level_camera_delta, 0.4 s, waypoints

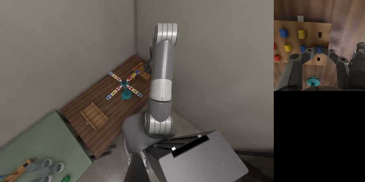R 147 781 699, -3 100 2, 75 4 -66, 8, tips 0 -16 175, 30 119 162, 0 15 176, -30 120 161. Base. Camera 869, 0 86 50, 100 0 0

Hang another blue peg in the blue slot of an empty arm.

R499466500500500500492t500521490i500488508m500470485r500487508 B501500500
